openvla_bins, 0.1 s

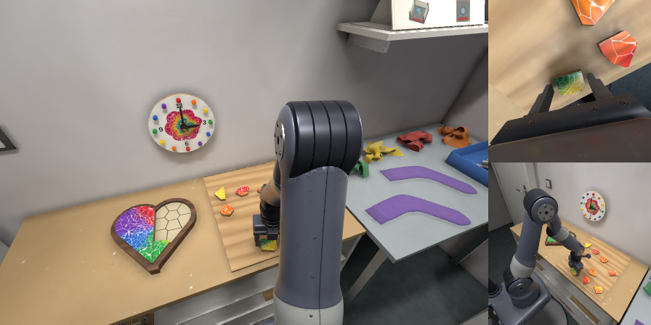R 83 268 743, 0 78 62, 100 -2 3, 68. Base. Camera 710, 0 -78 -63

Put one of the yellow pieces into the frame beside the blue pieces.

128 128 128 128 128 128 158 128 128 128
